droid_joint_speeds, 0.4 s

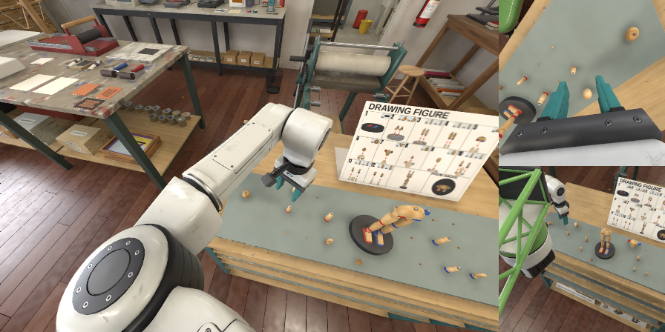R joints -62 75 93 99 -75 -89 8, 774 77 976, 0 0 -100, 71 71 -1, 48. Torso joints 508. Base. Camera 517 194 1423, 62 -1 -79, -1 -100 0

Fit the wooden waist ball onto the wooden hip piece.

[-0.11, -0.07, 0.02, -0.57, 0.05, 0.17, 0.10, 0.49, -0.001, 0.000, 0.000, 0.000]
